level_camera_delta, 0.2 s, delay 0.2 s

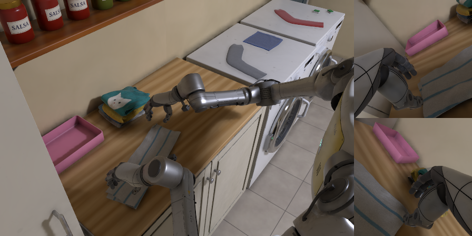R -86 842 938, -16 98 7, -97 -17 17, 47, tips 13 19 134, 25 83 135, 6 83 136, -11 83 131. L -173 833 597, -22 97 10, 88 24 -40, 51, tips 13 -18 135, 25 -84 135, 7 -84 135, -11 -85 131. Base. Camera 915, 0 67 75, 100 0 0

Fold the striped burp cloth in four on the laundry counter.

R500500477500472496508t499495500i500505500m500505500r500505500 L517497483501507502503t500502499i500499500m500499500r500499500 B500500500
